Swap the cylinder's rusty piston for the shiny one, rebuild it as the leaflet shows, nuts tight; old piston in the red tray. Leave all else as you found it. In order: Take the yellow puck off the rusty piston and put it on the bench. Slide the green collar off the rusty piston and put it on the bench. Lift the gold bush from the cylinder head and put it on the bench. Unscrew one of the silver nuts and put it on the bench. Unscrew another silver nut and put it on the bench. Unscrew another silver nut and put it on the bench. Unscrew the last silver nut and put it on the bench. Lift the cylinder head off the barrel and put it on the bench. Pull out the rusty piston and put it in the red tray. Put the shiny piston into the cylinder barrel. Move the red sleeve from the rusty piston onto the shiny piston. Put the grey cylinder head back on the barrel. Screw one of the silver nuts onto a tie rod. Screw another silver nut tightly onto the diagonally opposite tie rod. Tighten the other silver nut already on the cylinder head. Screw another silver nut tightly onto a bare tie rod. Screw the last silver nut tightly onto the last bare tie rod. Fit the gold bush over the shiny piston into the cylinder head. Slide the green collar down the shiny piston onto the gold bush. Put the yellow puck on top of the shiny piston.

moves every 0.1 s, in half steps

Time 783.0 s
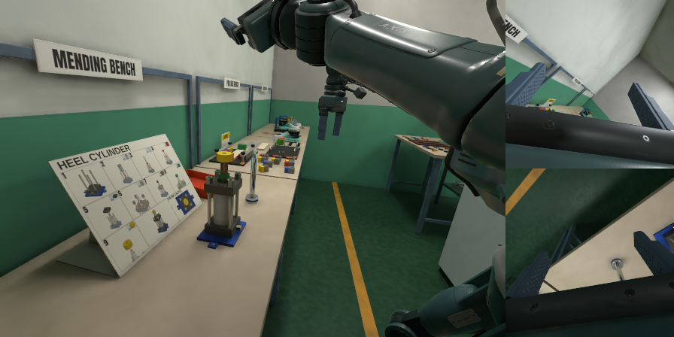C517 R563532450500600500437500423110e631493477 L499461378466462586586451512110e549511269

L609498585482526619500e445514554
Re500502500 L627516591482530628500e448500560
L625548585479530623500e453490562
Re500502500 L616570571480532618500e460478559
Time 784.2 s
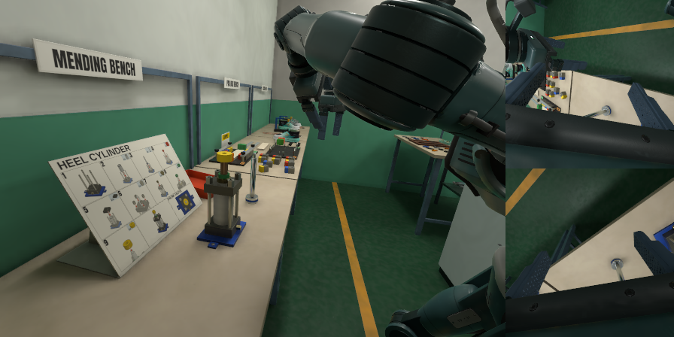C517 R563532450500600500437500423110e631493477 L543508408548567557469573439110e529493306

L464552478456518550500e506448548
L461538476456514545500e509452546
L460524474460510539500e509458542
L462512473463506536500e512462536
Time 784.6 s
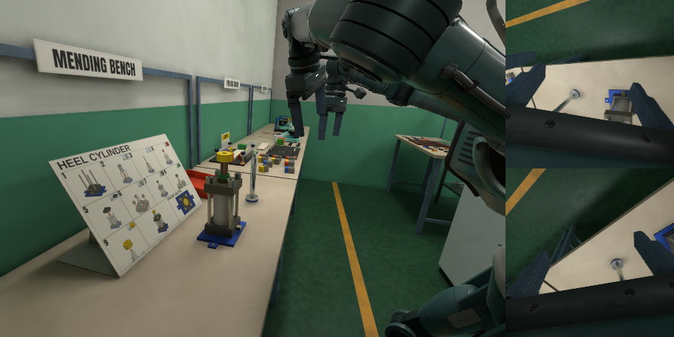C517 R563532450500600500437500423110e631493477 L535517403525593527443536426110e531483316

L465504476468504531500e512466532
L469500479474502526500e512472527
L475496483478502520500e511476521
L480494485483500516500
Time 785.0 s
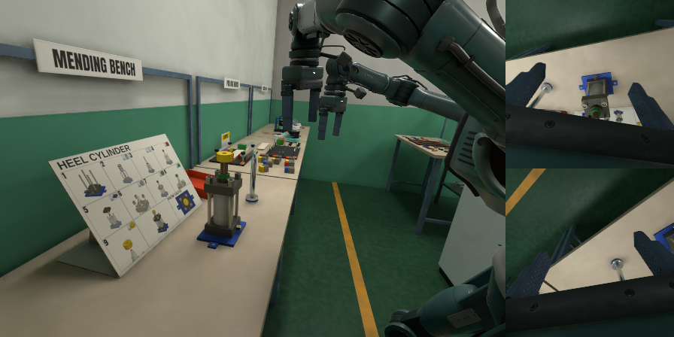C517 R563532450500600500437500423110e631493477 L528517398506600506437509423110e533477322

L484494489488498512500
L491498495492500508500
hold
L500500500500500500500
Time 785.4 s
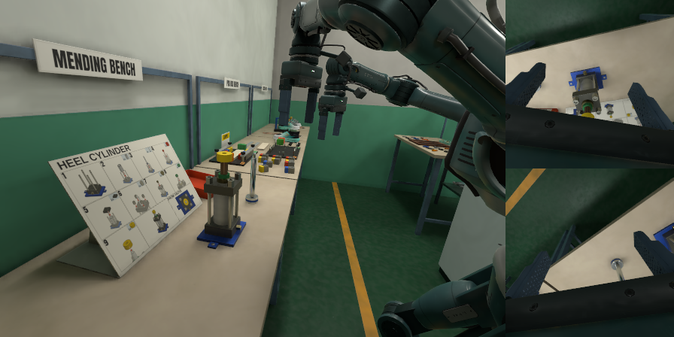C517 R563532450500600500437500423110e631493477 L526516397499600500436500423110e534475324

hold
hold
B503499503
B511498512
B524496526
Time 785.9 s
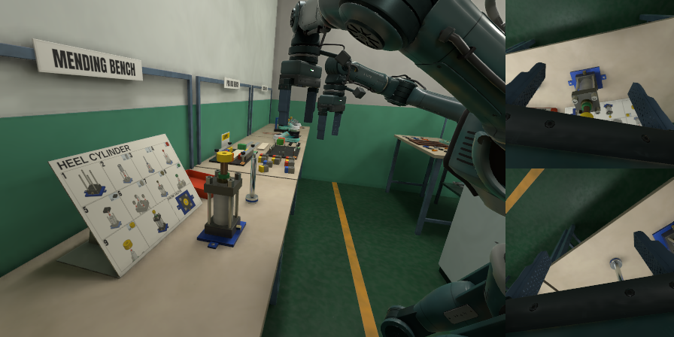C517 R561532450499600500438500422110e629493478 L525516396500600500438500422110e533475323

L496502502 B537494540
B548492553
B556491561
B561491566
